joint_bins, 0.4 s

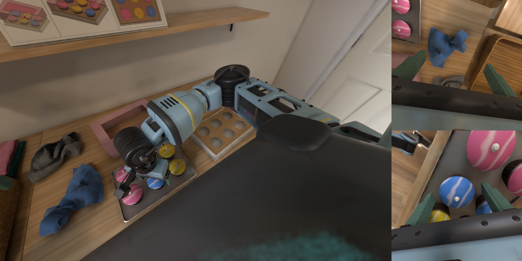R joints 104 19 -98 115 -100 83 -37, 359 -24 51, 1 0 -100, 71 70 0, 88. L joints 126 57 -87 114 105 -101 60, 422 270 256, 0 0 -100, -1 100 0, 110. Torso joints 459. Base. Head -35 50. Camera 144 -44 511, 53 -37 -77, -57 -82 0

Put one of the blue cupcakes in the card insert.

125 128 126 127 125 126 128 205 128 128 128 128 128 128 128 255 128 128 128 128 128 128
